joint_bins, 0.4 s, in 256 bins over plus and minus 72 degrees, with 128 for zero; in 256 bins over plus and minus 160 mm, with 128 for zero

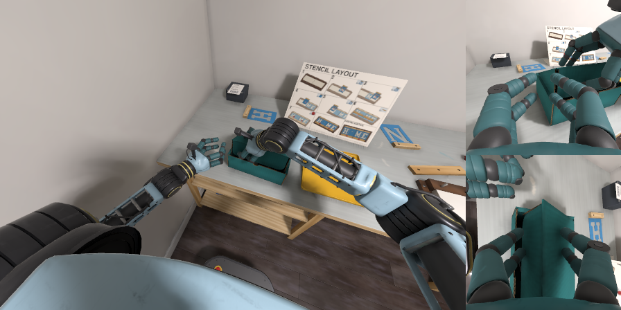R joints 65 15 -74 96 48 -67 74, 518 101 129, 43 44 -78, 89 -5 46, 54, tips 19 -37 131, 19 33 132, -19 38 131, -19 -38 131. L joints -28 37 -3 131 11 -9 109, 477 199 137, 92 -38 -7, -38 -92 1, 19, tips 18 18 131, 19 -17 131, -19 -18 131, -19 18 131. Torso joints 674. Base. Camera 124 26 568, 60 20 -78, 32 -95 0

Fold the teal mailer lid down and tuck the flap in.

128 128 128 129 127 128 128 123 128 128 128 128 128 128 128 128 128 128 128 128 128 128 128 128 128 128 128 44 128 128 128 128 128 128 128 128 128 128 128 128 128 128 128 128
